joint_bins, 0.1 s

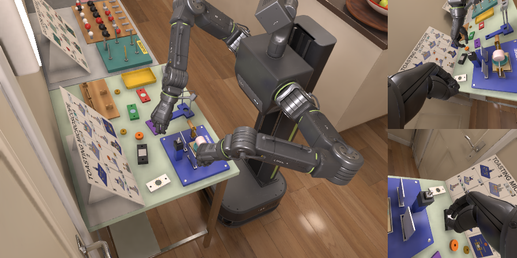R joints 132 9 -130 98 105 -33 44, 523 46 134, -2 -6 -100, 80 60 -5, 6, tips 13 32 102, 20 50 104, 5 51 104, -8 34 55, -18 33 49. L joints 134 73 -117 109 115 -64 -15, 472 279 202, 0 0 -100, -67 74 0, 0, tips 12 -35 104, 20 -42 105, 5 -42 105, -8 -35 51, -18 -34 46. Torso joints 609. Base. Camera 803 759 1046, -32 -56 -76, -90 43 6

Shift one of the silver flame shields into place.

130 123 130 132 120 118 151 52 128 128 128 128 128 128 128 128 128 128 128 128 128 128 128 128 128 128 128 128 128 128 0 128 128 128 128 128 128 128 128 128 128 128 128 128 128 128 128 128 128 128
